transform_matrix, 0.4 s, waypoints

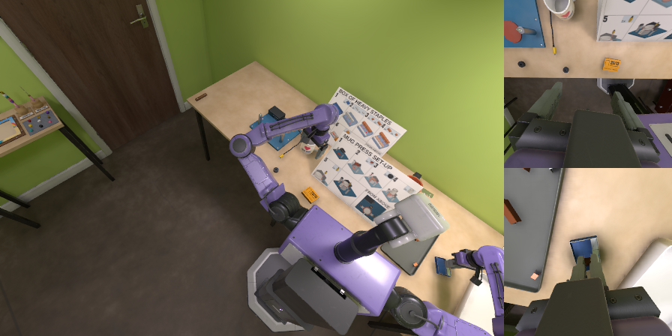R 474 -455 49, 0 0 -100, 45 -89 0, 12. L 369 330 310, 0 0 -100, -26 -97 0, 94. Base. Camera -278 152 1145, 40 31 -86, 67 -74 5
right matrix: 0.893 0.450 -0.001 0.474 0.450 -0.893 0.001 -0.455 -0.001 -0.001 -1.000 0.049; gripper: 0.012
left matrix: 0.966 -0.260 0.003 0.369 -0.260 -0.966 0.001 0.330 0.003 -0.002 -1.000 0.310; gripper: 0.094
base: 0.000 0.000 0.000

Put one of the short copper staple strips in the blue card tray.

right matrix: 0.893 0.450 0.001 0.465 0.450 -0.893 -0.001 -0.459 0.000 0.001 -1.000 0.047; gripper: 0.009
